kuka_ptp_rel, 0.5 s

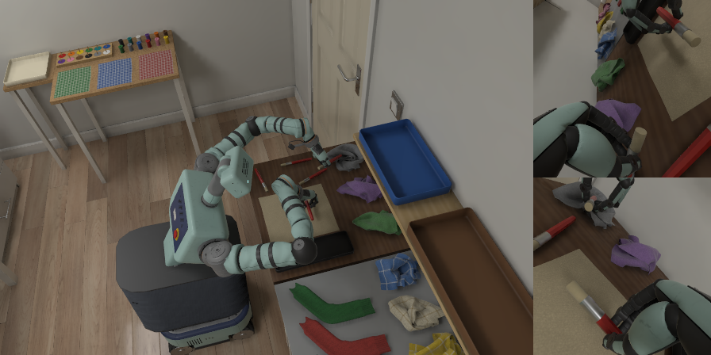R joints 133 54 -78 120 106 -107 129, 562 -25 803, 0 1 -100, 100 3 0, 9, tips 13 27 105, 17 49 105, 3 48 106. L joints 104 64 -43 96 111 -89 10, 681 138 835, 26 11 -96, -41 91 0, 8, tips 13 -27 104, 17 -49 105, 4 -47 105. Torso joints 10. Base. Camera 284 -1055 2262, 8 64 -76, 97 -22 -9

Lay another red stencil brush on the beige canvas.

R: PTP_REL {A1 1.60, A2 0.78, A3 -0.99, A4 7.29, A5 0.93, A6 -0.36, A7 5.59}
R: GRIP(0.0)
R: SET_middle({middle_x 0.6, middle_y -0.5, middle_z -1.7})
L: PTP_REL {A1 1.57, A2 6.42, A3 -3.64, A4 12.79, A5 -6.20, A6 -1.72, A7 24.31}
L: GRIP(0.0)
L: SET_thumb({thumb_x 0.0, thumb_y -0.1, thumb_z -1.1})
L: SET_index({index_x -0.1, index_y 1.1, index_z -1.0})
L: SET_middle({middle_x -0.1, middle_y 1.0, middle_z -0.8})
